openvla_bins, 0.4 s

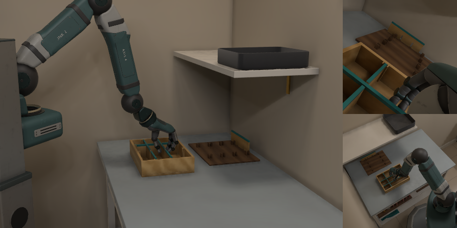R -27 130 1664, 1 92 40, 96 -12 25, 17, tips 15 31 124, 24 62 126, 6 63 125. Base. Camera 1350, 0 -97 -22

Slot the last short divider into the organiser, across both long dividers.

128 92 119 128 128 128 42 128 128 128 128 128 128 128 128 128 128 128 128
